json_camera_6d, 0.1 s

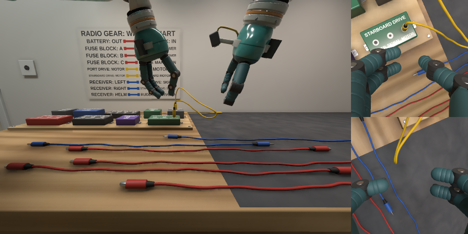R 131 -49 301, -14 80 59, 36 -51 78, 50, tips 0 -34 131, 12 33 132, -12 33 132. L -32 -75 341, 26 83 49, 87 2 -49, 23, tips 0 21 146, 12 -19 147, -12 -19 146. Base. Head 0 13. Camera 125, 0 -98 -22
{"right": {"position": [0.131, -0.049, 0.301], "rotation": [-0.922, -0.324, 0.213, 0.360, -0.510, 0.781], "gripper": 0.050, "thumb": [0.000, -0.034, 0.131], "index": [0.012, 0.033, 0.132], "middle": [-0.012, 0.033, 0.132]}, "left": {"position": [-0.032, -0.075, 0.341], "rotation": [0.414, -0.556, 0.720, 0.872, 0.017, -0.488], "gripper": 0.023, "thumb": [0.000, 0.021, 0.146], "index": [0.012, -0.019, 0.147], "middle": [-0.012, -0.019, 0.146]}, "base": [0.000, 0.000, 0.000], "head": [0.000, 0.219]}

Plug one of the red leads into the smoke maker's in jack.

{"right": {"position": [0.131, -0.065, 0.292], "rotation": [-0.924, -0.316, 0.214, 0.357, -0.514, 0.780], "gripper": 0.050, "thumb": [0.000, -0.034, 0.131], "index": [0.012, 0.033, 0.132], "middle": [-0.012, 0.033, 0.132]}, "left": {"position": [-0.032, -0.075, 0.341], "rotation": [0.414, -0.556, 0.721, 0.872, 0.017, -0.488], "gripper": 0.023, "thumb": [0.000, 0.021, 0.146], "index": [0.012, -0.020, 0.146], "middle": [-0.012, -0.018, 0.147]}, "base": [0.000, 0.000, 0.000], "head": [0.000, 0.219]}
